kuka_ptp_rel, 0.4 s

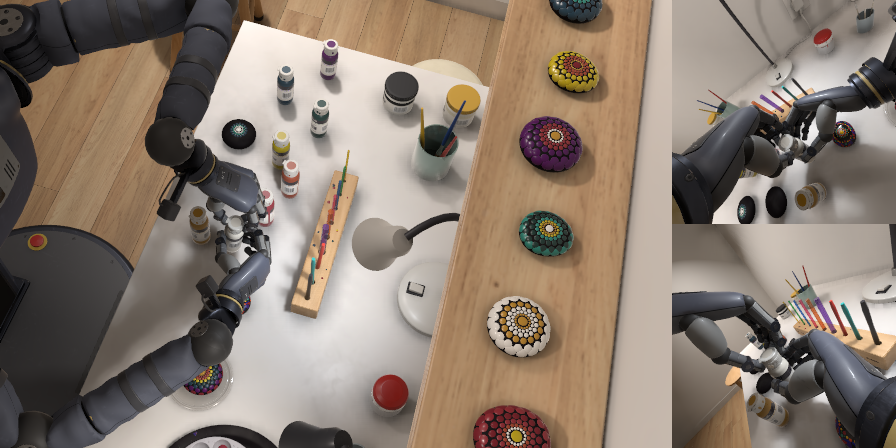R joints 49 24 -52 89 110 -50 21, 493 85 117, -58 76 -29, 79 61 0, 25, tips 15 26 124, 21 67 125, 3 66 126, -12 64 122, -28 63 109. L joints 97 34 -86 119 66 -96 90, 492 88 154, -6 0 -100, -99 -15 6, 18, tips 15 -33 123, 22 -69 126, 4 -63 124, -12 -64 122, -28 -66 110. Torso joints 542. Camera 730 -508 1375, -5 47 -88, 96 26 9

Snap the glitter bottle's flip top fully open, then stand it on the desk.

R: GRIP(10.8)
L: PTP_REL {A1 0.34, A2 -0.01, A3 -0.30, A4 -0.22, A5 0.54, A6 0.27, A7 -0.05}
L: GRIP(2.7)
L: SET_thumb({thumb_x -0.1, thumb_y -1.1, thumb_z 0.9})
L: SET_index({index_x 0.0, index_y 1.6, index_z -0.6})
L: SET_middle({middle_x -0.1, middle_y 1.5, middle_z -0.2})
L: SET_ring({ring_x 0.0, ring_y 1.6, ring_z 0.0})
L: SET_little({little_x 0.0, little_y 1.4, little_z -0.5})
